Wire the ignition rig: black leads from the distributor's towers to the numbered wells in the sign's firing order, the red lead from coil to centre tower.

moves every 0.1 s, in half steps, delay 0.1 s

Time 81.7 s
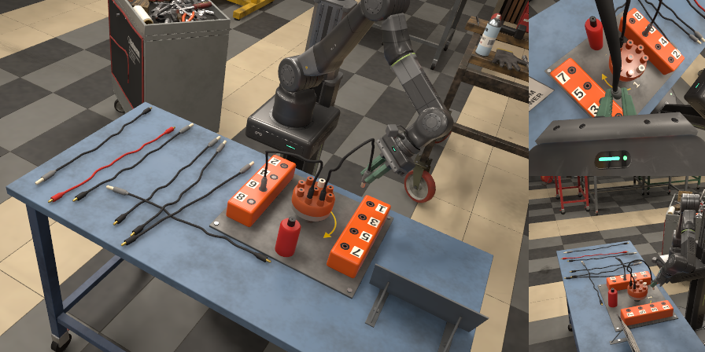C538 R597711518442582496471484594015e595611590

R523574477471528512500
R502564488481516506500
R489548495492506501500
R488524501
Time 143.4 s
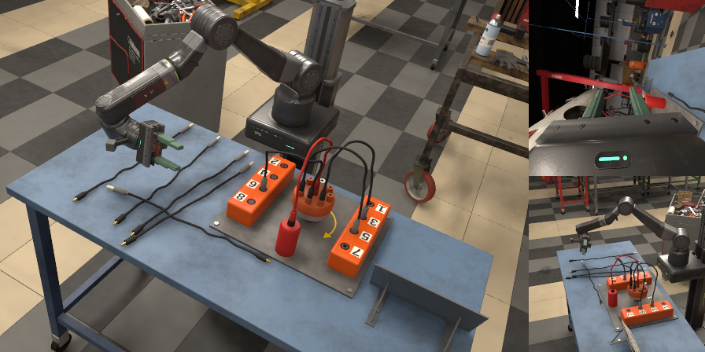C538 R468697503574487434498598478046e482643586

R421504516537538455500
R422508518537536455500
R422512520537538453500
R424516520535538453500
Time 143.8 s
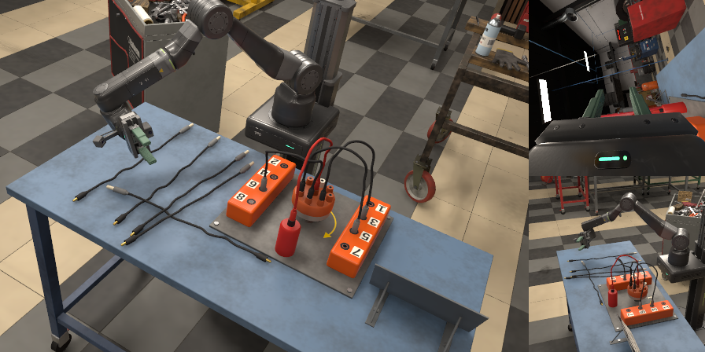C538 R450698506548488413529596503046e479639595

R426522519532538452500
R426528521528540452500
R430532523526542450500
R432536522524542451500
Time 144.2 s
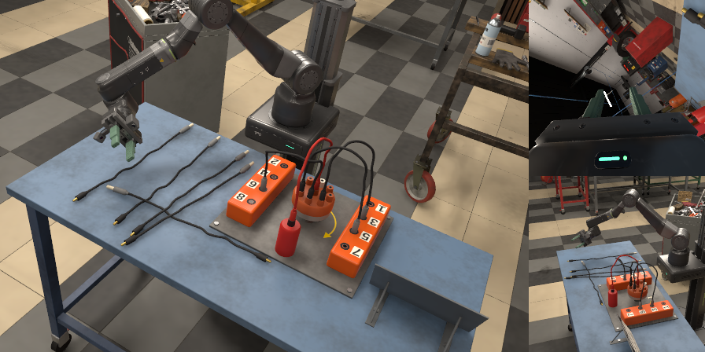C538 R432703510518499402564576511046e479635601

R436544520522544451500
R438550520520546451500
R440554520516546452500
R444560519514548452500
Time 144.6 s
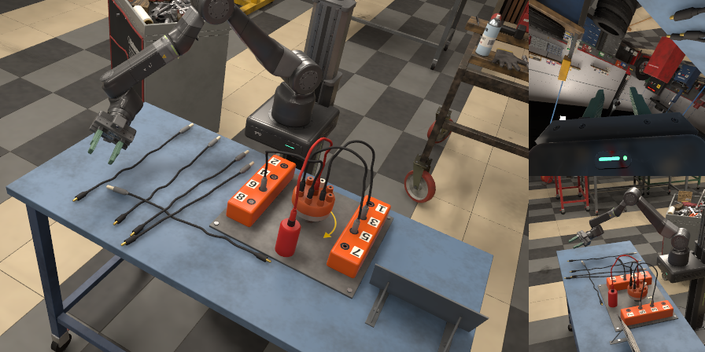C538 R417713515487516402589545495046e480633603

R450566518510550452500
R454570522509550457500
R463576525507546463500
R471576524504540471500
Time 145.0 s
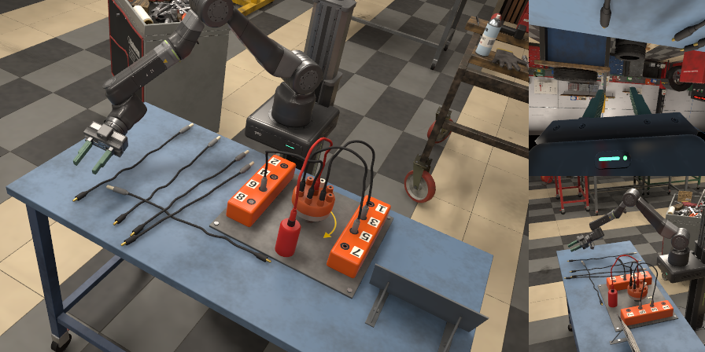C538 R405728519462533414592513464046e479635601

R484566518504526481500
R493550511503514490500
R499526506
R502506502
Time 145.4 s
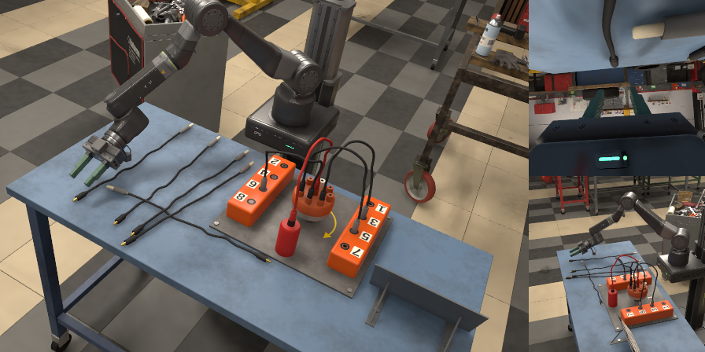C538 R400743523450543424584500445046e476641599

hold
hold
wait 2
R504496500
R506496497
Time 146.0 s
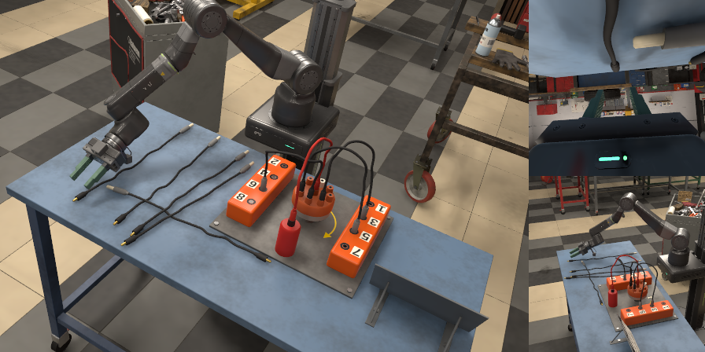C538 R400744523450543425583500445046e476642598

hold
hold
hold
R502516500500498500491
R502534498500496500482
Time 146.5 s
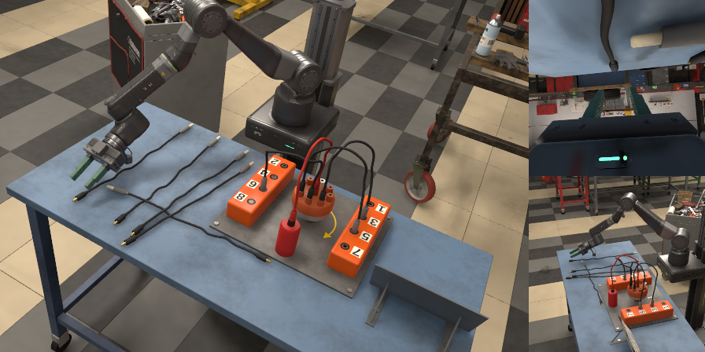C538 R400744523450543424584500445046e476642598

R502540498
R502536500
R504528500
R502518500
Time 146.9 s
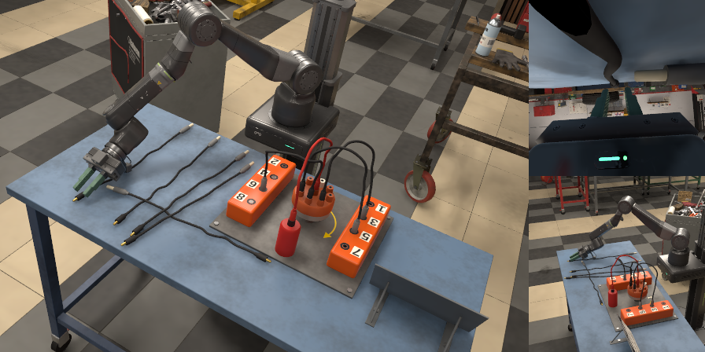C538 R400753522452543424584500446028e472648597

R502510502
R502504502498498500472
hold
hold
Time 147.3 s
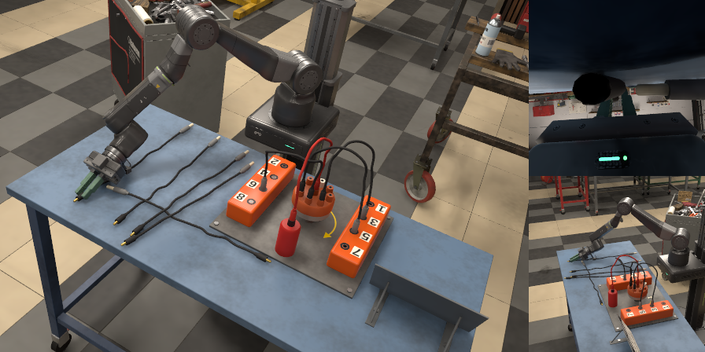C538 R400755522452542423585499447014e471650597

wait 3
R502472500
R504444500502500502500
R510414501503494506500
R520398500505484509500
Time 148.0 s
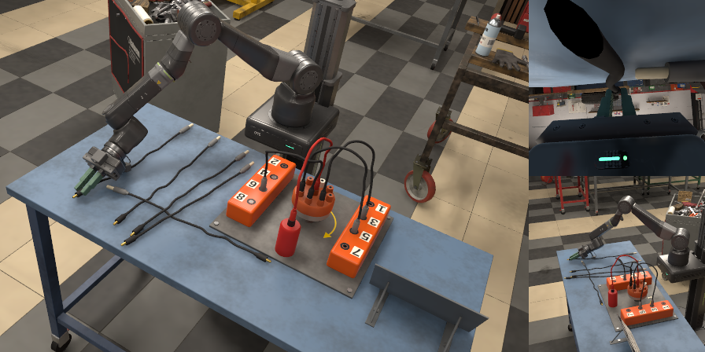C538 R400749522452543423585500447014e473646597

R536392500510470513500
R553396502514458516500
R565404506518452516500
R572412513522450513500
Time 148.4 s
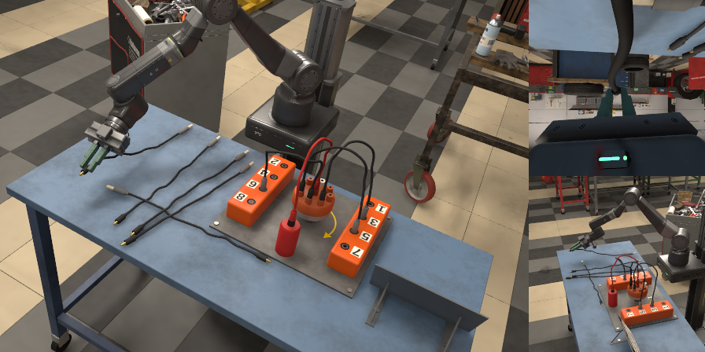C538 R407727522465544417593512466014e483630601

R578416514524450513500
R581420516524448515500
R586424513524446515500
R588428509524446513500
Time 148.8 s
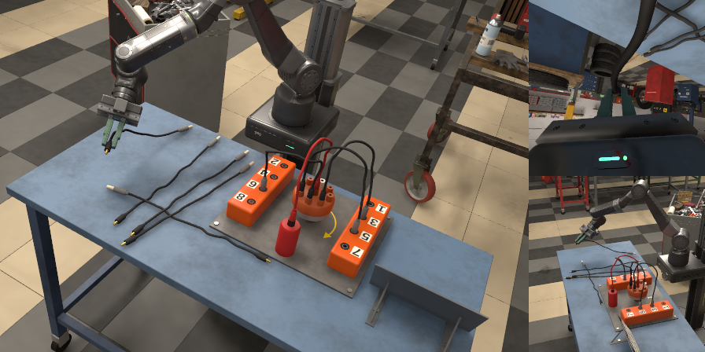C538 R424709526491555417597525506014e496617606

R590430511526446513500
R590430513526444513500
R589430519526444513500
R588430525524444513500
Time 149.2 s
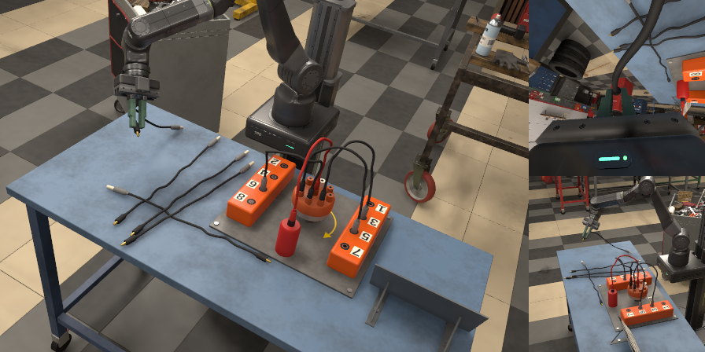C538 R442693529515570431582530548014e508608608

R586428530526446513500
R585428534526448511500
R589430535528452511500
R593432537528456513500
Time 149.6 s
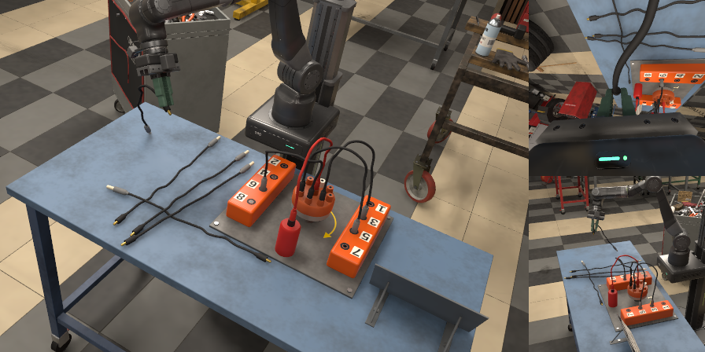C538 R460678535531584455554524581014e519602610

R599438532526460515500
R604450527524466515500
R611464520520472518500
R615478514516478518500
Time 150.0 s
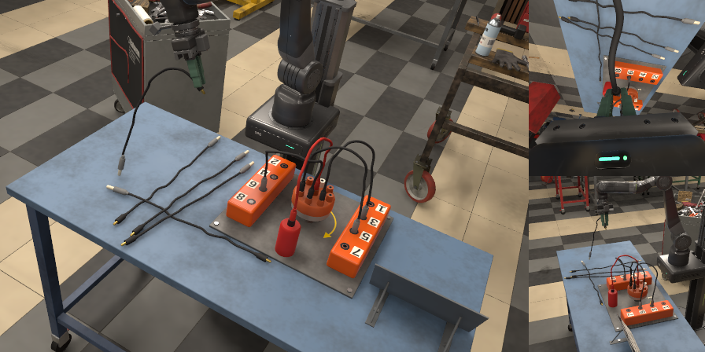C538 R481665542530594481526511596014e533596614

R614494510508482519500
R612510508502486520500
R610524507496490519500
R608534507492490517500
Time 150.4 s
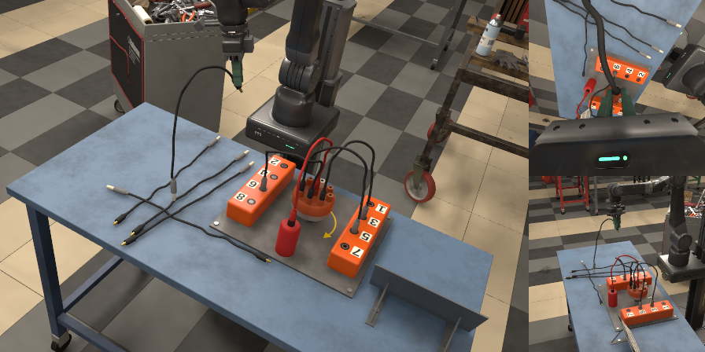C538 R506664545517598492511506599014e548592625

R604540511490490517500
R601544518488488516500
R597548522486486516500
R594550525486482516500
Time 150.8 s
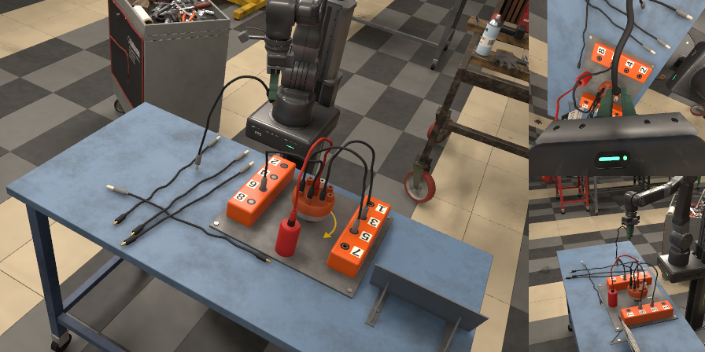C538 R529673547505599486501514599014e556590640

R592554527488476516500
R590558527490472517500
R587560521495466521500
R584560514497460525500
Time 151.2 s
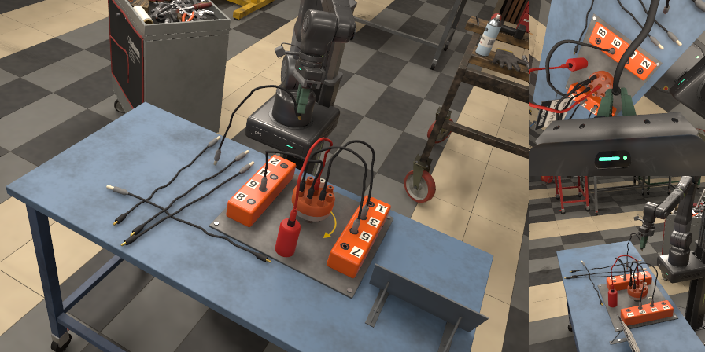C538 R550685553495597477482522596014e555590651

R579562502498452531500
R570566493498448534500
R552572477500448534500
R528574462502450534500
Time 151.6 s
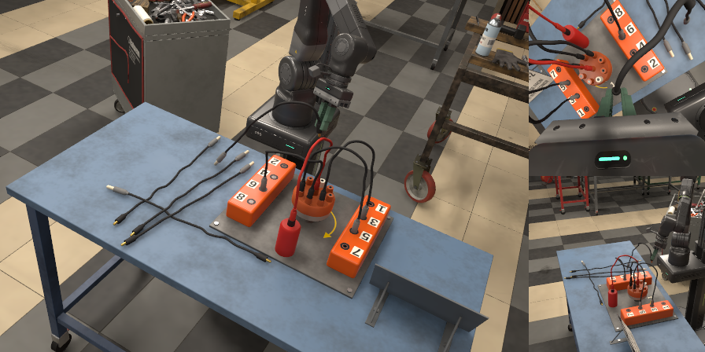C538 R567699554482594470446516583014e556590643

R495568444503462526500
R467558430504478514500
R447542426
R439528429500498502500
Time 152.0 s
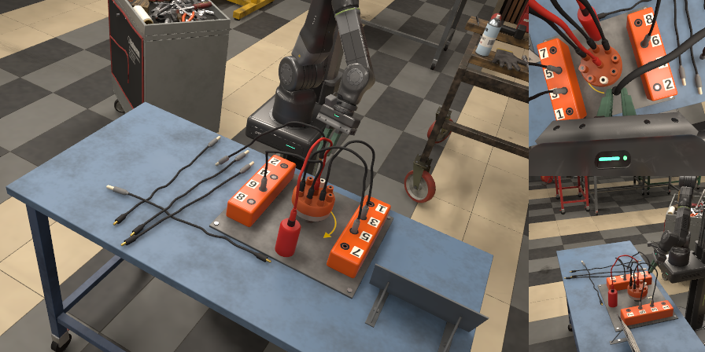C538 R568713543474590466423502564014e567592622

R444514442
R456506457
R473500477
hold
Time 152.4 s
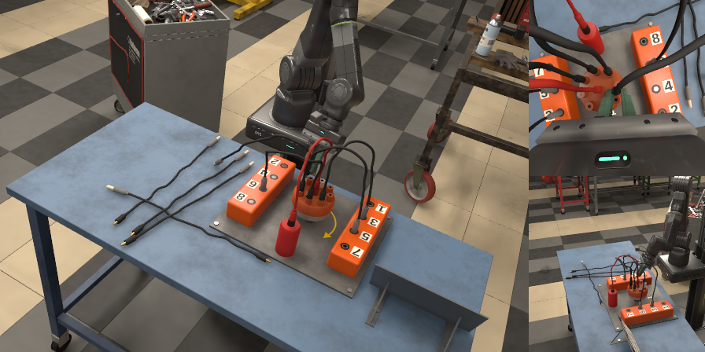C538 R558718531474590466422501563014e567596610

hold
hold
hold
hold
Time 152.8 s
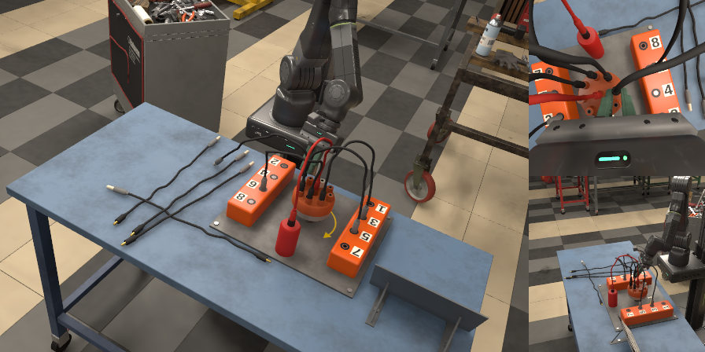C538 R557718530473590465422501563014e567596609

R498500502
R496500502
R496500502
hold
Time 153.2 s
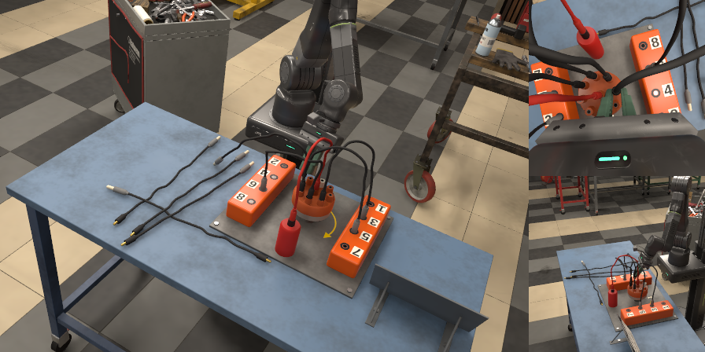C538 R556718530473590466423501563014e567596609

hold
R498504502
R498508502502500502500
R500512500
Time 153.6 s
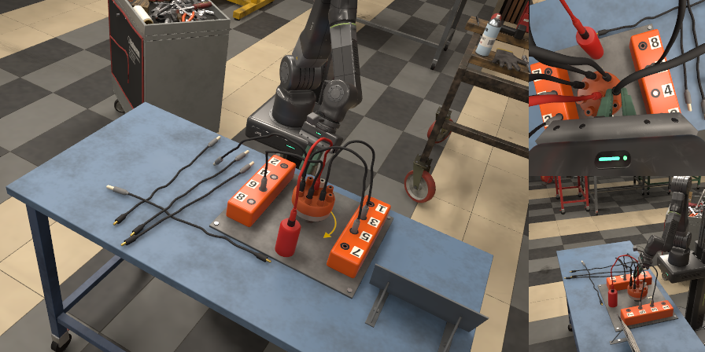C538 R556718530473590466423501563014e567596609

R500512500
R498512502
R498512502
hold
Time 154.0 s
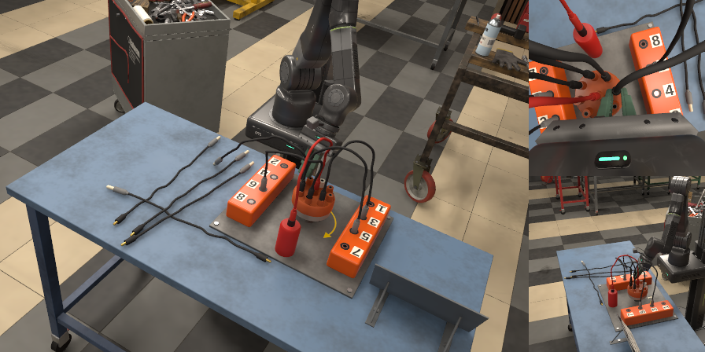C538 R556721530473590467423500563014e568597606

hold
hold
R498508502
R498514502
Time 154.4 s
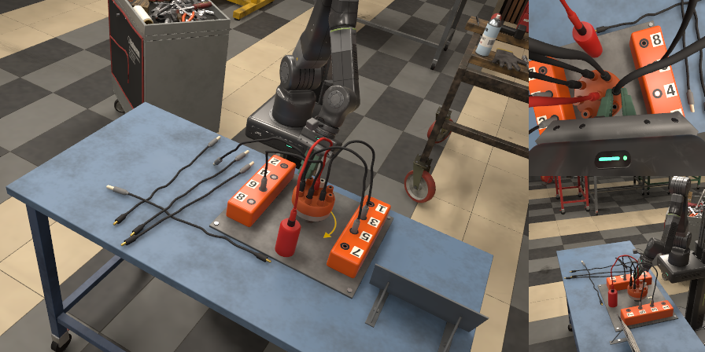C538 R556722530473590466422500563014e568597605

R498518502
R498520502
R498522502
R498518502
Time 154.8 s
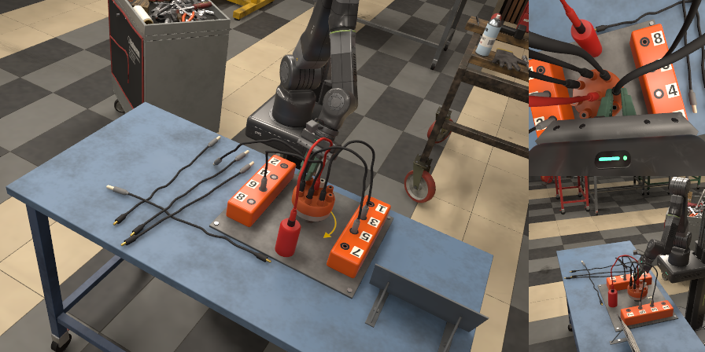C538 R556724530472590466422500563014e568598603

R498520502
hold
hold
R498512502
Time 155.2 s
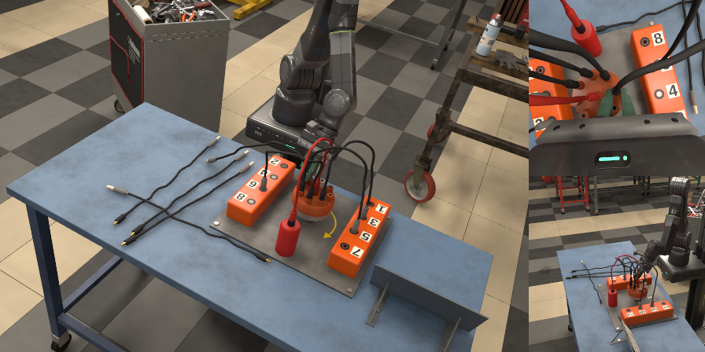C538 R556724530472589465422500563014e568598603

R498504502504500498511
hold
hold
hold
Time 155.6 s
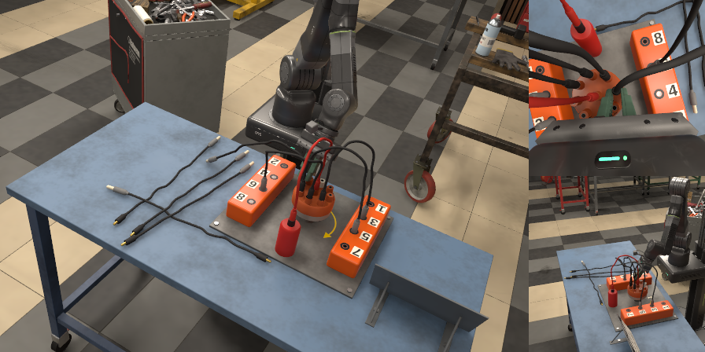C538 R556724530472590466422500563014e568598603

hold
hold
hold
hold
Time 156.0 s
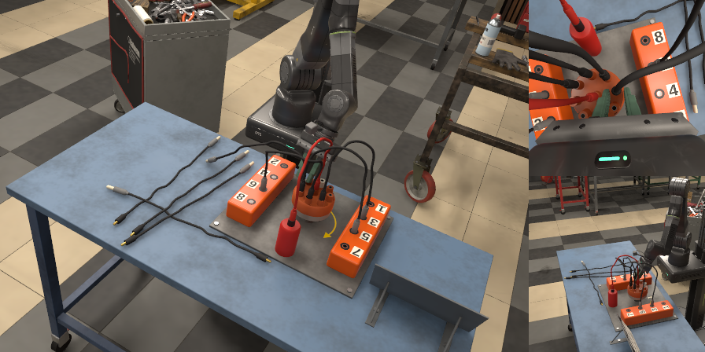C538 R556725530473590466422500563025e568598603

R505476509
R512452517
R517436524
R514432529502498502512
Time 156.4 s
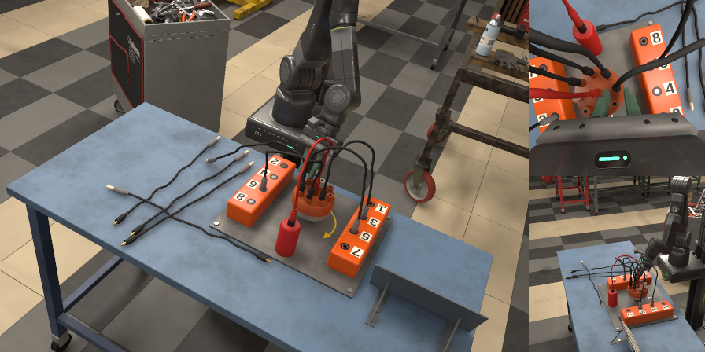C538 R558720531473590466422500563025e568596608

R497428541509484505500
R474430552517472508521
R447448557525466507500
R428472557529462506500
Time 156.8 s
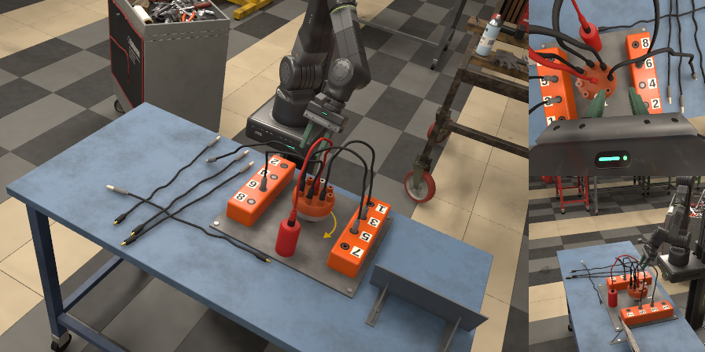C538 R557704540473591469416494554046e562591627

R414494551531460504500
R405510548532462502500
R401522547530464500500
R401530547528464501500
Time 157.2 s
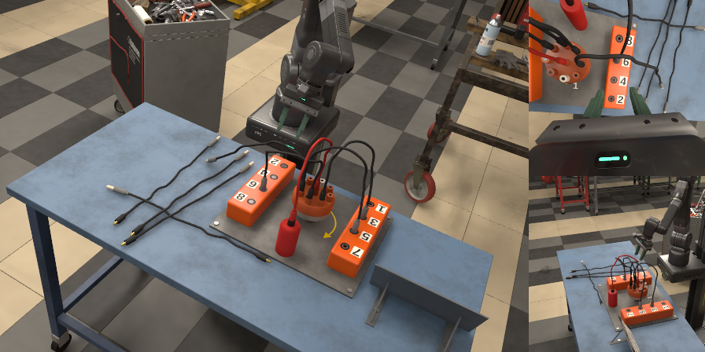C538 R539702551478596483405483524046e558590634

R401538545528462499500
R402544540528460495500
R406554538526458495500
R408562538524456495500
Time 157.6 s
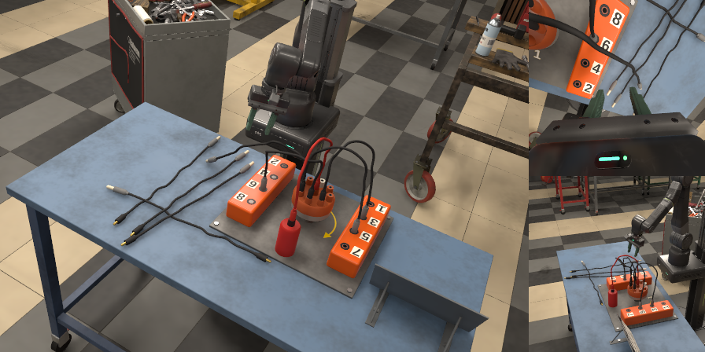C538 R518709560484599497402484492046e554591626

R412568537521454493500
R420574538519458492500
R432578537515464492500
R446578535511472493500
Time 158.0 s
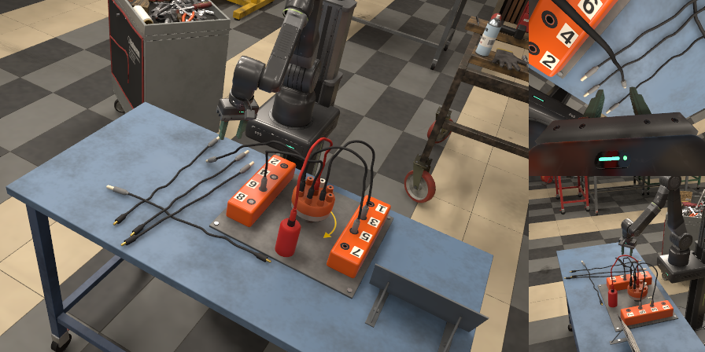C538 R500724568489599509410493458046e543596610

R467568526508484497500
R484552518504492500500
R495528511
hold
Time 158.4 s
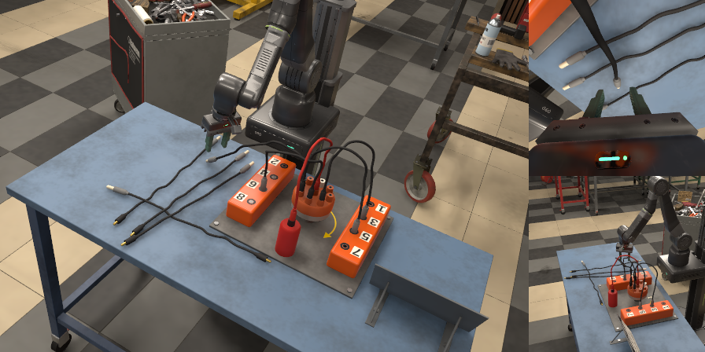C538 R492738573491599513417500445046e533602599

R500500502500500500500
hold
hold
hold
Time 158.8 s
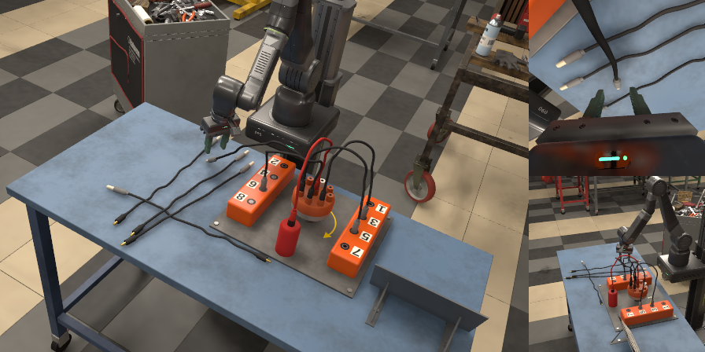C538 R491740574491599513417500444046e532603598

hold
R502500502
R504500500
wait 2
R500498502
hold
R499510504500500500491
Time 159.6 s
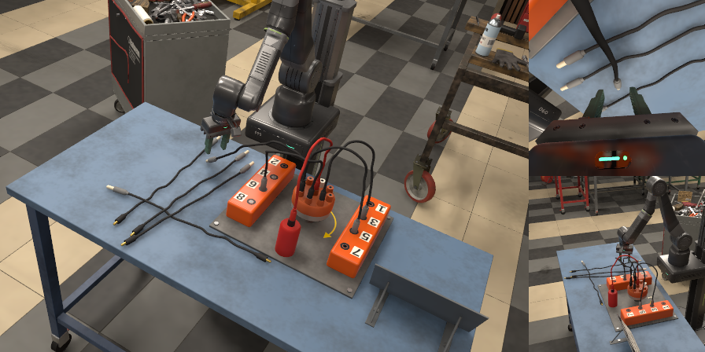C538 R492740574491599513417500445046e532603598

R497528504
R495540507500498500482
R495542507498498500500
R497538506
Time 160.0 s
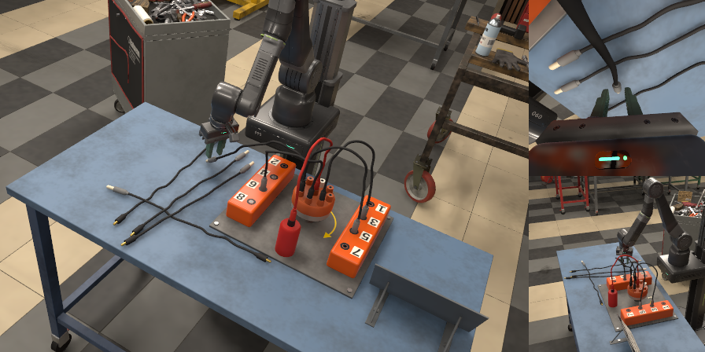C538 R491746575491599513417500444028e529606594

R499528504
R500516502
R500506502
R500500502500500500472
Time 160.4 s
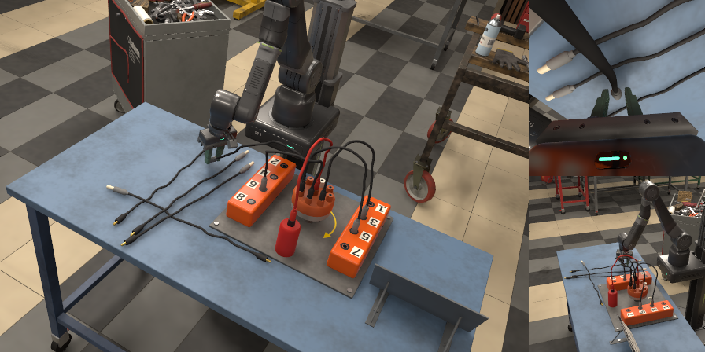C538 R490752575491599513417500444028e526609589

hold
hold
hold
hold
hold
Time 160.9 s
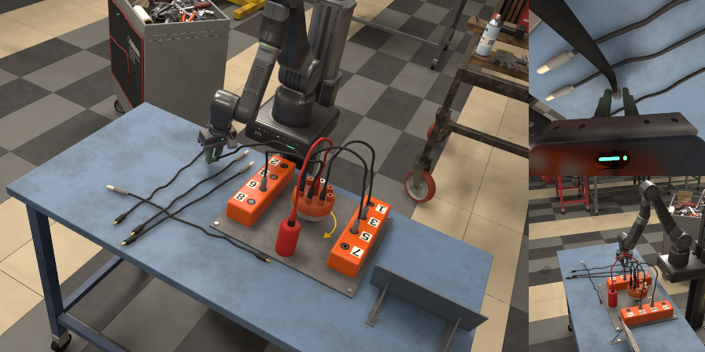C538 R490752575491599513417500444016e525610589

hold
hold
hold
R500474502
R502446502
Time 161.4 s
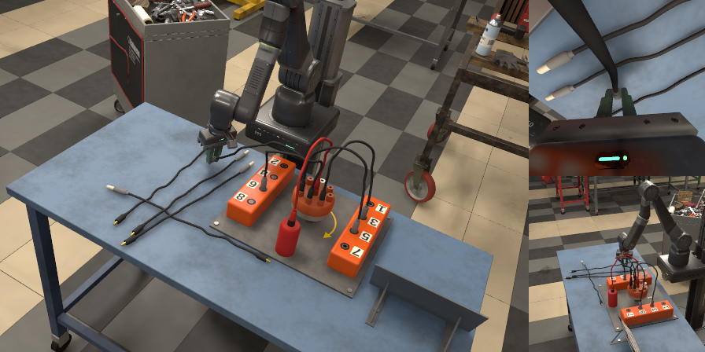C538 R490751575491599513417500444015e526610589

R510418501500506500500
R518402498502514500500
R532394496504522498500
R545394492506528497500
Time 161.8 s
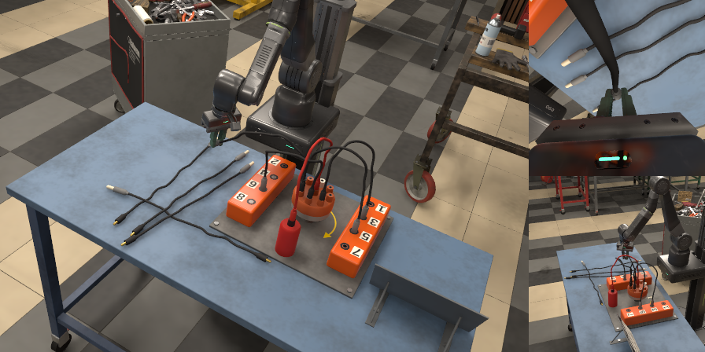C538 R493733575492599514413500450015e534601602

R554398483506534497500
R561404472504538498500
R566412462504538500500
R569418453504540503500
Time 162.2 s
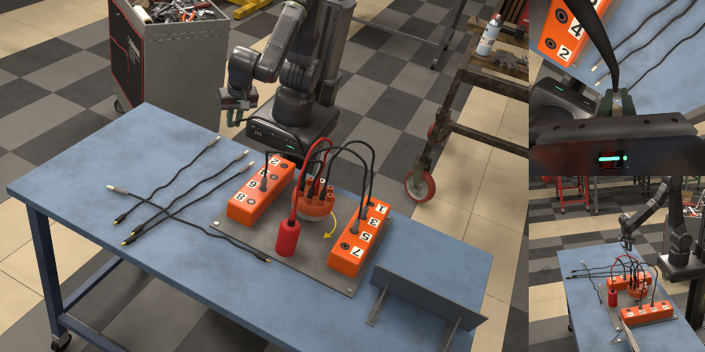C538 R505711570498598518403502474015e546594616

R570424447503540506500
R572428445503540506500
R573432443503540508500
R571434439501540510500
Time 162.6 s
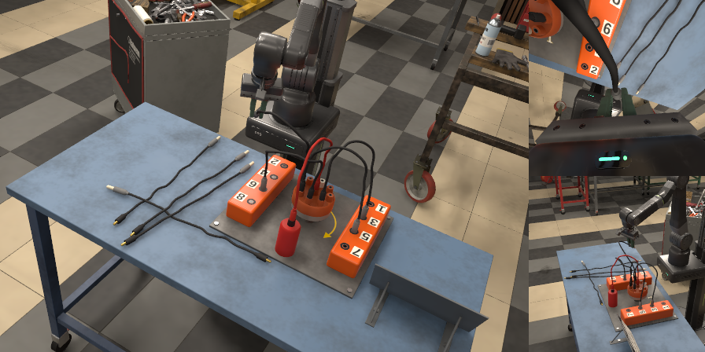C538 R520694559499598521400498504015e552592621

R571436435499540512500
R568440433499540512500
R568444429498540512500
R567448425494538513500
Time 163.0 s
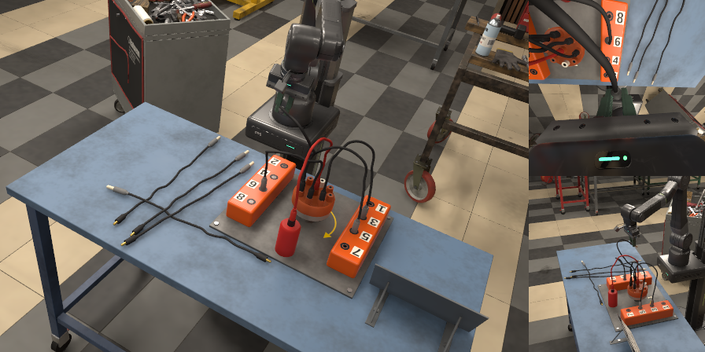C538 R536680544496597522407488534015e556593618

R567454423492538513500
R567458423492538515500
R567466421492538515500
R567474421490540515500
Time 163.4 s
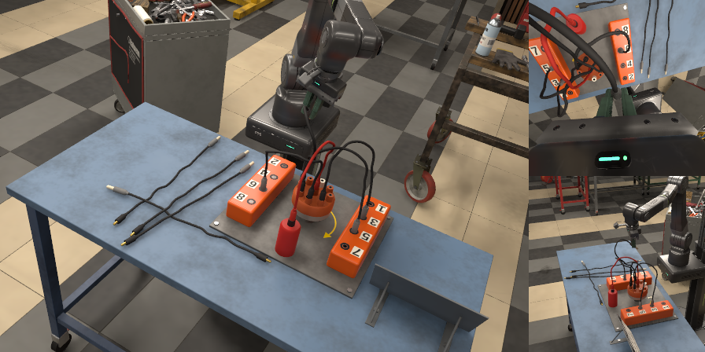C538 R551670527490598519422481560015e561596609

R565488423490542517500
R565500423490542519500
R563518424491544521500
R560534428489546526500
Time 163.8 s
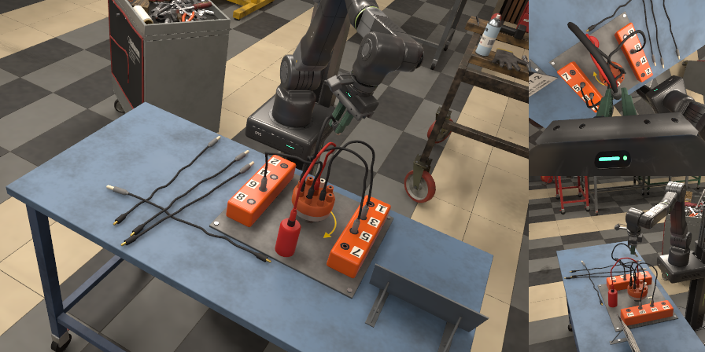C538 R566668509482597516448476582015e568602594

R552552433489544528500
R547566440490544530500
R540578445490542531500
R532586452488538532500
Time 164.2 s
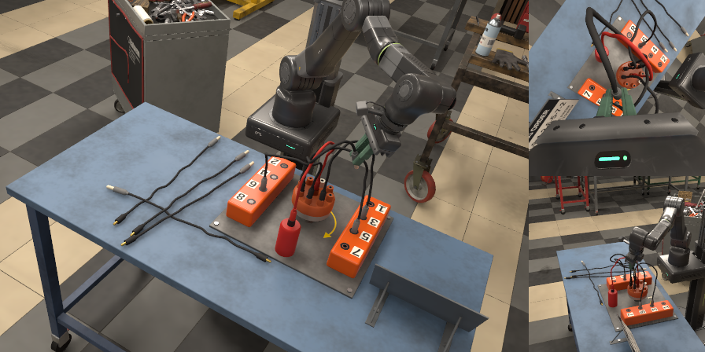C538 R578681494467593518485476596015e580616576

R527594458486534532500
R524598465486532532500
R521602473486530532500
R516604480484528530500
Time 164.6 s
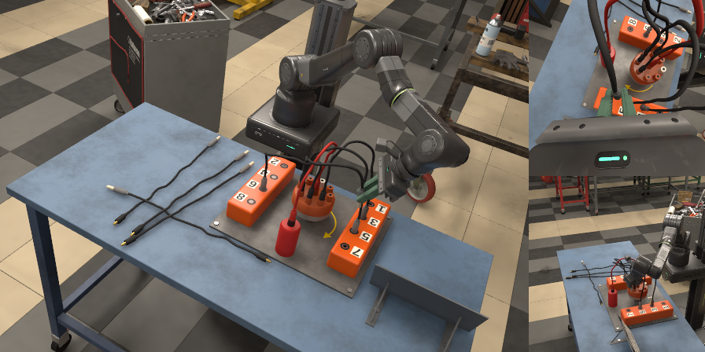C538 R584702485450584521516485598015e591634562

R507598489485522524500
R496588497488514518500
R488568503491508511500
R487548508495504505500
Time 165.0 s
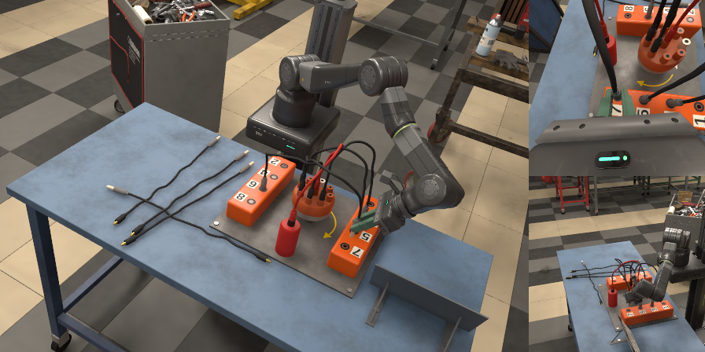C538 R585723482439577521532499595015e597649555

R491524507
R495506505500500500500
hold
hold
